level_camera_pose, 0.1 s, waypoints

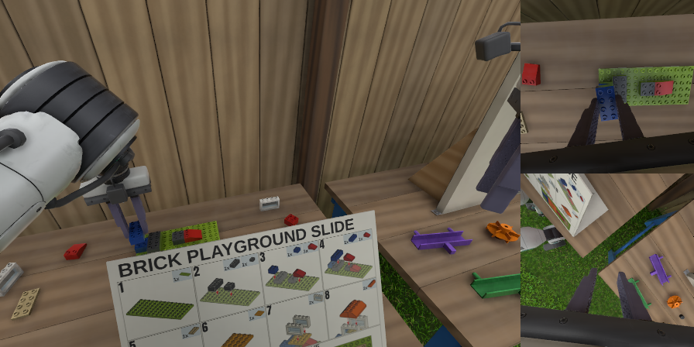R 346 229 287, 0 100 0, 50 0 86, 38. L -317 466 439, 0 100 0, 92 0 39, 30. Base. Camera 552, 0 56 83, 100 0 0
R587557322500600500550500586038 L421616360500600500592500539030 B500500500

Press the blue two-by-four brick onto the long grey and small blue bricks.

R587557322500600500549500587038 L424619362501600500594499533020
